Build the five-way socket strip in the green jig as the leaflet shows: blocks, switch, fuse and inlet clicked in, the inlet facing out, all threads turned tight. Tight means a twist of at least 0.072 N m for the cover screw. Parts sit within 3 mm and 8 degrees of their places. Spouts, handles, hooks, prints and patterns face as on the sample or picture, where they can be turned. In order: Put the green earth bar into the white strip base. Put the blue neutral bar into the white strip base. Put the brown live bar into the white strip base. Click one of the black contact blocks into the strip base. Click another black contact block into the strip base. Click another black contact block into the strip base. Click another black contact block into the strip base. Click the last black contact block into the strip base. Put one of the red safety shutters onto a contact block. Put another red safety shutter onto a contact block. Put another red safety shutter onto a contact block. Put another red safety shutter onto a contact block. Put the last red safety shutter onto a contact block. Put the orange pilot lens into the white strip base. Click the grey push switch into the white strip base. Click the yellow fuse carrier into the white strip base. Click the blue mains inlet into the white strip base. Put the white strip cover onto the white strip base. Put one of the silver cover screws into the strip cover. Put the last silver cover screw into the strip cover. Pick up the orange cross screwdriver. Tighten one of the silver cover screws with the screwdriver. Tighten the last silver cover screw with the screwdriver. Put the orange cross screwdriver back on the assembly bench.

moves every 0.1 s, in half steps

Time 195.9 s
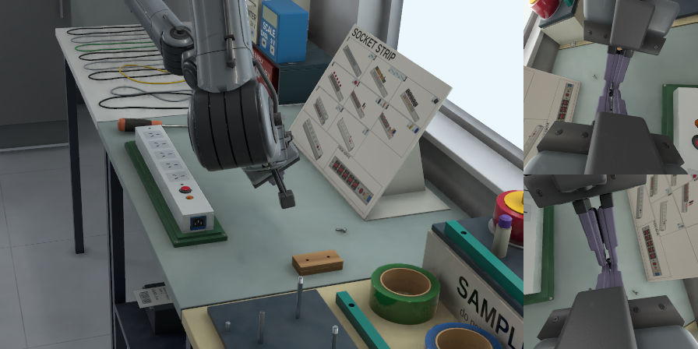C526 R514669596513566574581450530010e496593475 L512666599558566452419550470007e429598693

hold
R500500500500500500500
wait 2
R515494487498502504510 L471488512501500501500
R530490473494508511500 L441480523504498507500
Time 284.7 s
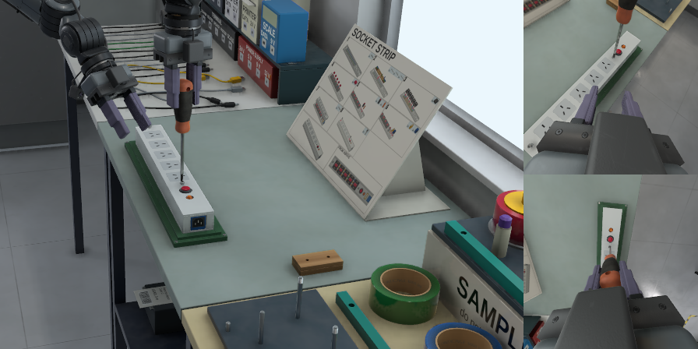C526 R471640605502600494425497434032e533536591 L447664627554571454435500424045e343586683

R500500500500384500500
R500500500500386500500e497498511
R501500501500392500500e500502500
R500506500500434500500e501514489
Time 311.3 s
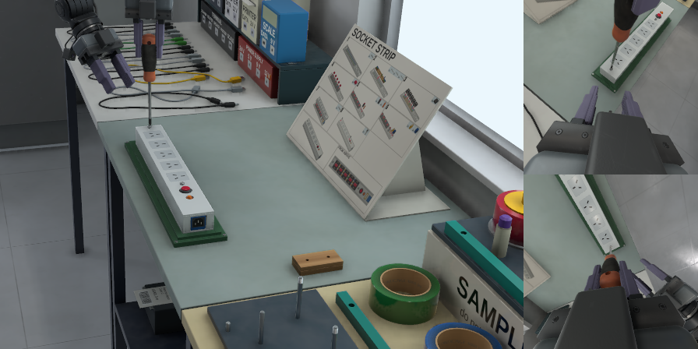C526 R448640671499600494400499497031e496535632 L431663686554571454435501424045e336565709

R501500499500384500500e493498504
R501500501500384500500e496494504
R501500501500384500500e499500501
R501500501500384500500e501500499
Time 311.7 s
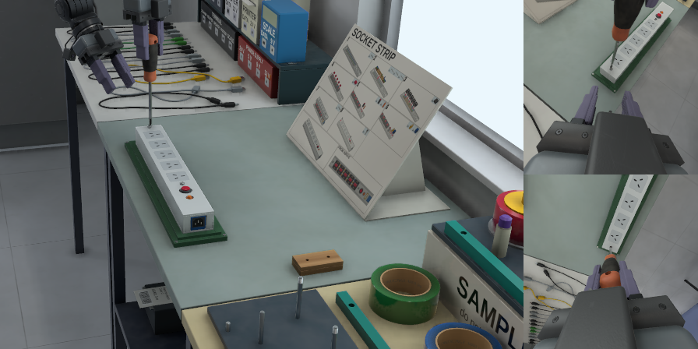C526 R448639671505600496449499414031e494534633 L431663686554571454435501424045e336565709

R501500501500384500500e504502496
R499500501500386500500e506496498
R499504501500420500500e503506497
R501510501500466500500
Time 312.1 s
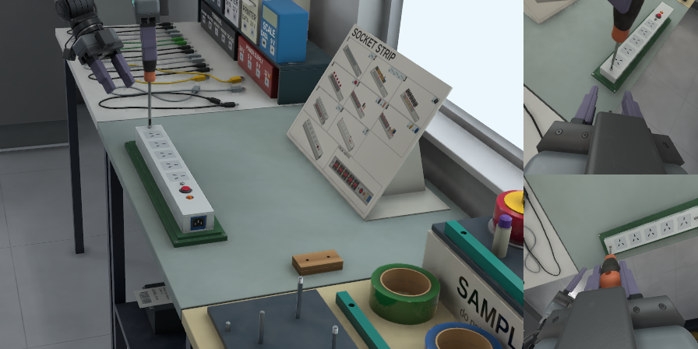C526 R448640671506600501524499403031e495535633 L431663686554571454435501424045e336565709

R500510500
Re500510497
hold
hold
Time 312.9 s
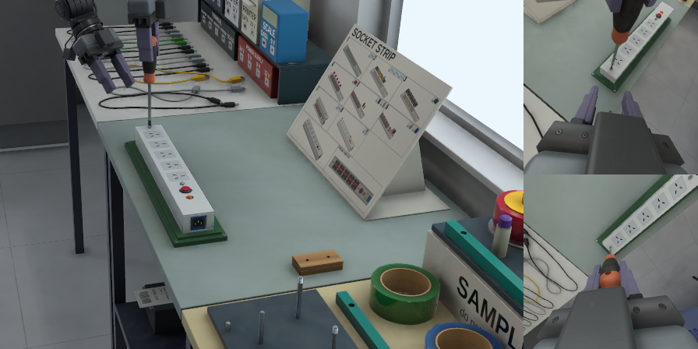C526 R448641671506600497470499405031e495542631 L431663686554571454435501424045e336565709

R502506496500618500500e503516492
R500506497501618499500e504504496
R500506497501620499500e506506495
R500506497500620500500e509508492
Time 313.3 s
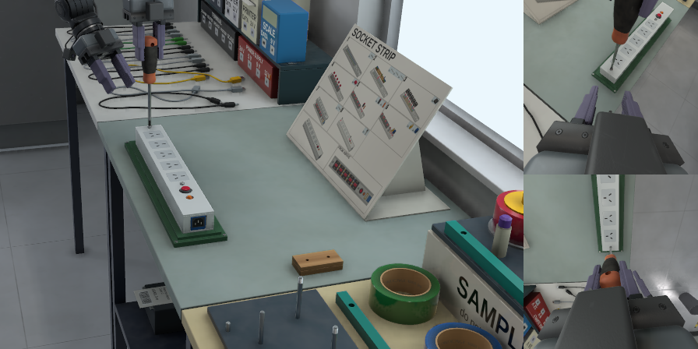C526 R448641671501600494407499463031e496543629 L431663686554571454435501424045e336565709

R500506500500618500500e509506492
R499506499499618499500e511512488
R499506499500620497500e511512488
R499506499500618497500e514512485
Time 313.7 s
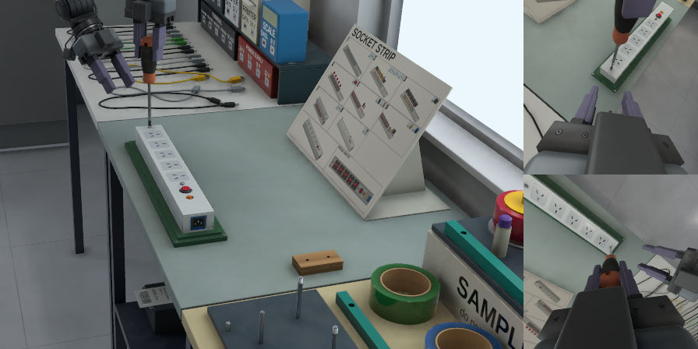C526 R447641671496600495413499549031e499545627 L431663686554571454435501424045e336565709

R503506500500618500500e514512485
R503506500500620500500e512516484
R500506500499620499500
R500506500499618499500e504530480
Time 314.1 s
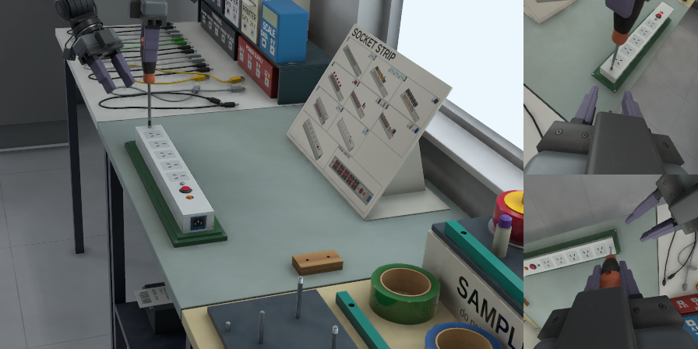C526 R447641671494600500484499599031e501549623 L431663686554571454435501424045e336565709

R501506499500618500500e505516488
R503506500500618500500
R503506500499616501500
R503506500500614500500e495514497
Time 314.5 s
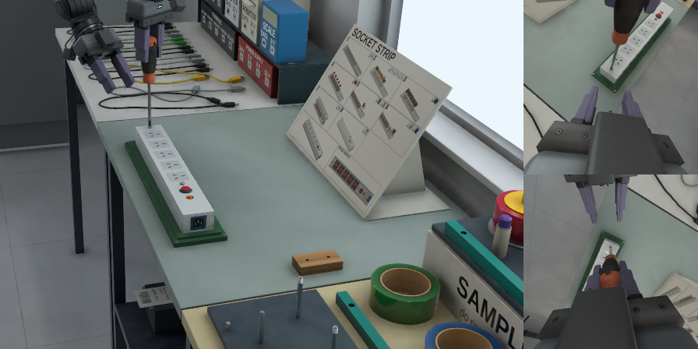C526 R447641672495600505557499582031e502554620 L431663686554571454435501424045e336565709

R501506499500614500500e496500504
R503506500499610501500e493498507
R501500499500574500500
R500494497e501488507
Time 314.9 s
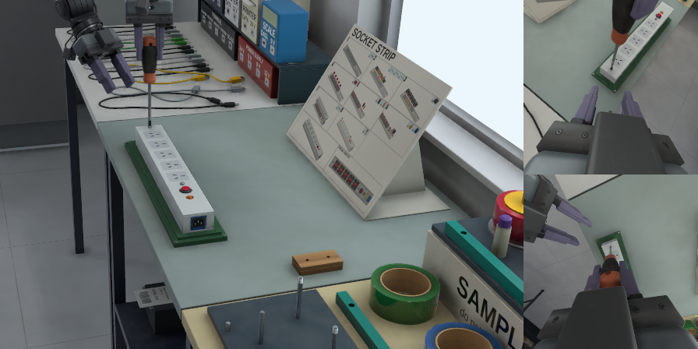C526 R448641672500600506599499513031e501554621 L431663686554571454435501424045e336565709

R500492497500468500500e508472512
R500494500497414500500
R499498501499390501500
R497500500500386500500
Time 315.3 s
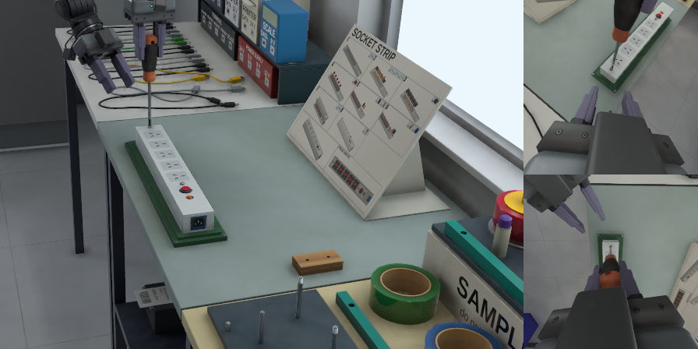C526 R448640671497600505580500560031e503547623 L431663686554571454435501424045e336565709

R499500499500384500500e502460517
R499500499500384500500
R500498500500384500500
R501498499500384500500e489454523
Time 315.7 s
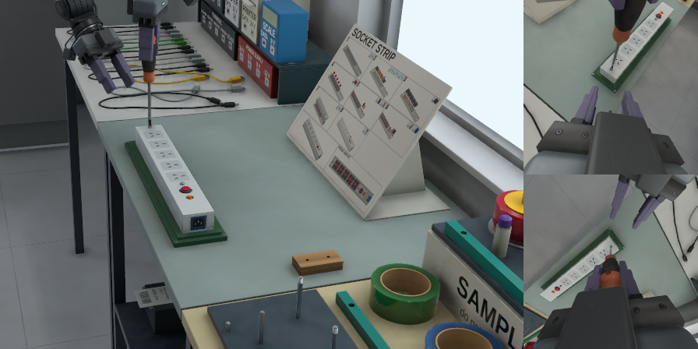C526 R447640671494600501504500600031e502539628 L431663686554571454435501424045e336565709

R501500499501384501500
R501500499500384500500e487484512
R501500499500384500500e488508505
R499500499500384500500e488508505
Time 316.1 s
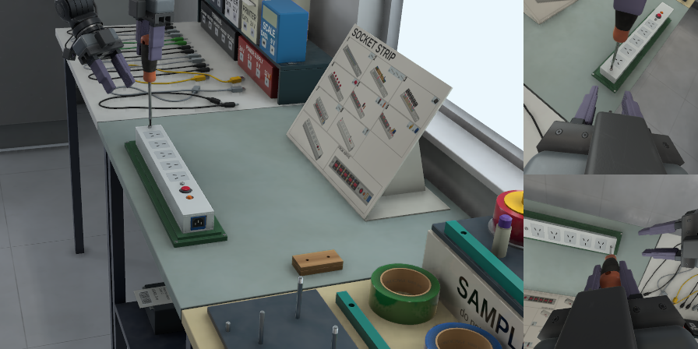C526 R448640671495600496425499566031e499535631 L431663686554571454435501424045e336565709

R501500499500384500500e487504506
R500498500500384500500e485500508
R503500500500384500500e487494509
R503500500500384500500e490498506
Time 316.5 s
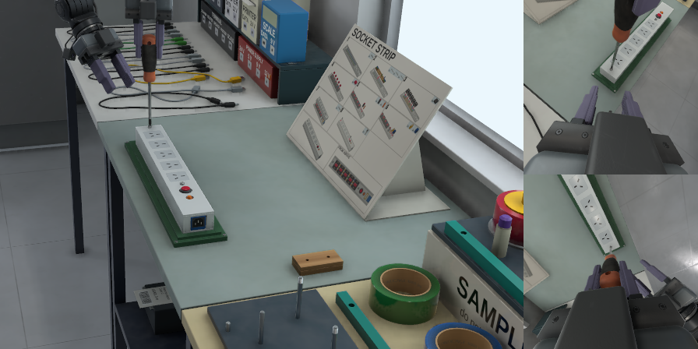C526 R448640671500600494401499483031e495535633 L431663686554571454435501424045e336565709

R501500501500384500500e493500504
R501500501500386500500e494498502
R501500501500384500500e499498501
R500500500500384500500e503504497
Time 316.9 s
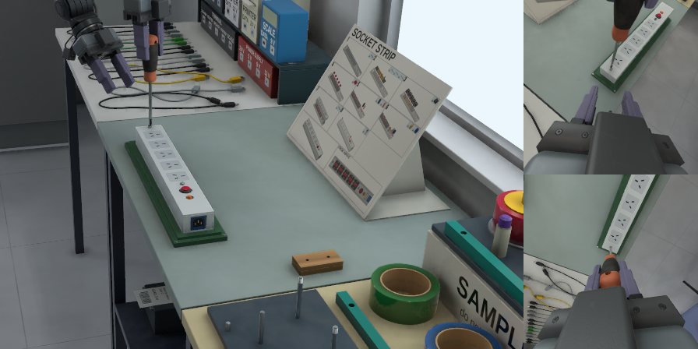C526 R448640671505600496451499413031e494534633 L431663686554571454435501424045e336565709

R499500501500384500500e507498496
R499498501499388501500e509498495
R501504501500424500500e507508493
R501512501500470500500
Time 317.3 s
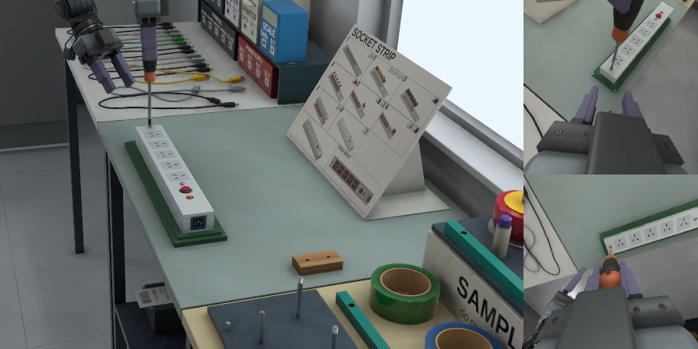C526 R448640671506600501524499403031e495535632 L431663686554571454435501424045e336565709

R500510500
hold
hold
R500506497500550500500
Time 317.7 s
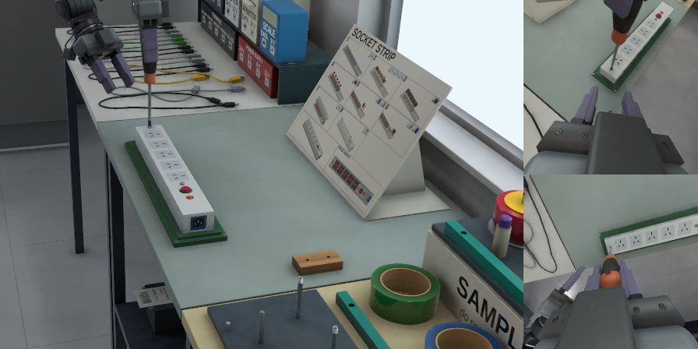C526 R448641671506600501527499404031e495536632 L431663686554571454435501424045e336565709

R500506497500600500500
R500506497500616500500
R500506497500618500500
R500506497500618500500e500522492
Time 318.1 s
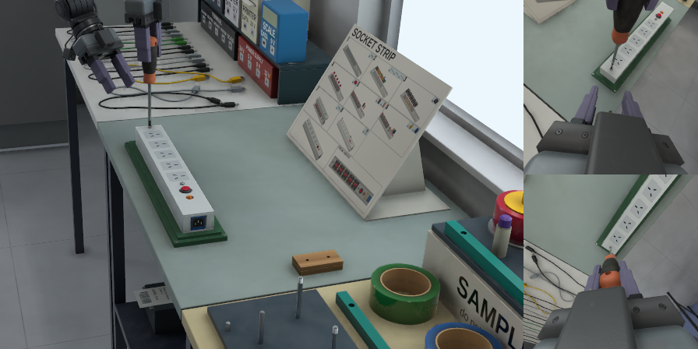C526 R448641671505600496450499414031e495543630 L431663686554571454435501424045e336565709

R501506499500618500500e503502497
R501506499500620500500e506500498
R500506497500620497500e507506493
R500506497500618497500e509506492
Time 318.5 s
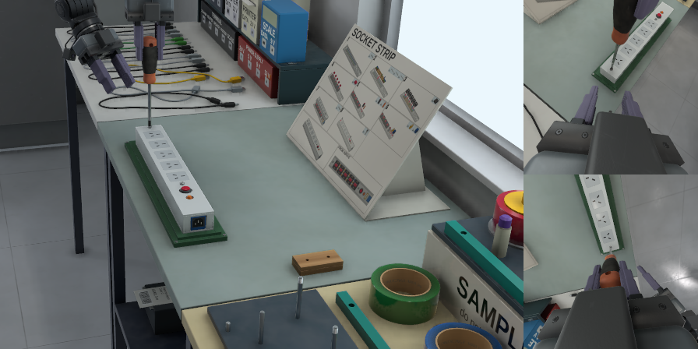C526 R448641671500600493401499485031e496544629 L431663686554571454435501424045e336565709

R500506497499618499500e512512487
R501506499499620499500e512512487
R500506497499620499500e514514485
R501506499499618499500e512516484
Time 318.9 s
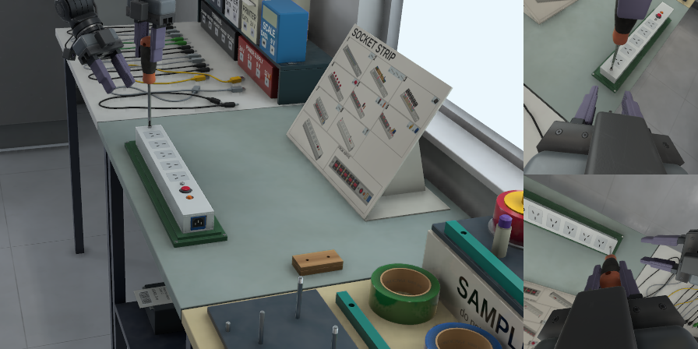C526 R447641671495600496426499567031e500546626 L431663686554571454435501424045e336565709

R501506499499618499500e511516485
R500506500499618499500
R501506499499618499500
R501506499499616501500e505520485
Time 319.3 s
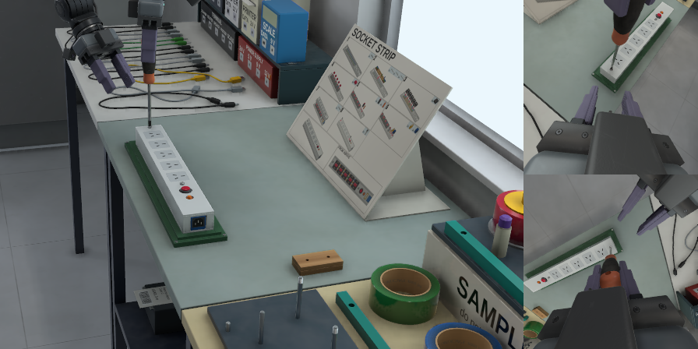C526 R447641671494600502505499600031e502551622 L431663686554571454435501424045e336565709

R503506500499614501500e503512489
R501506499499614501500
R501506499499614499500e494522490
R501506499499614501500e493510498
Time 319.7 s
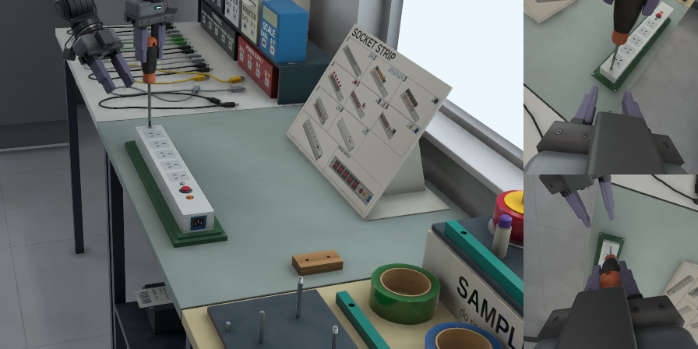C526 R447641672497600506578499562031e502555619 L431663686554571454435501424045e336565709

R503506500499612501500e494500505
R501502499500578500500e497488511
R500496497500532500500e502480511
R499492499500474500500e508466515
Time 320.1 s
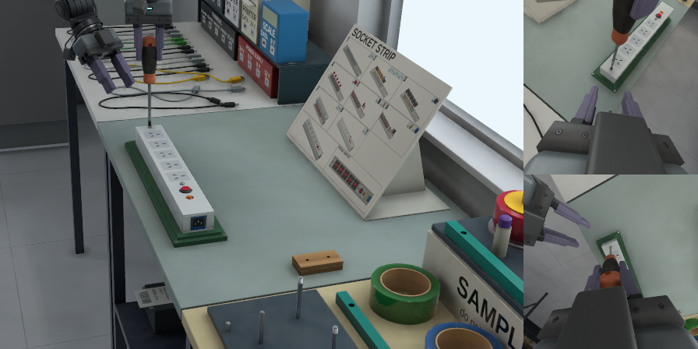C526 R448641671500600507599499511031e502553621 L431663686554571454435501424045e336565709

R499494499497420500500e509456519
R499498501500392500500
R500500500500384500500
R499498499500386500500
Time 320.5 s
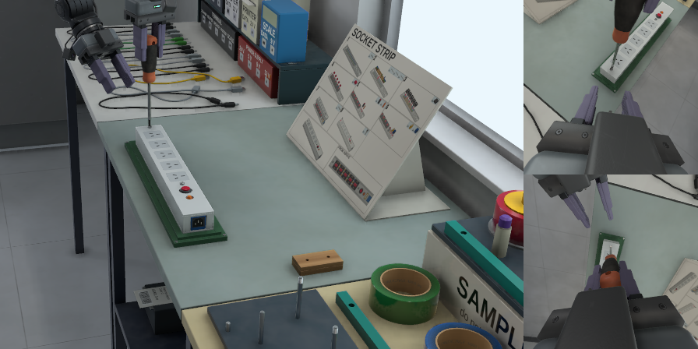C526 R448640671496600505566499575031e503544625 L431663686554571454435501424045e336565709

R499498499500388500500
R499500499500388500500
R501500499500386500500
R501498499500384500500
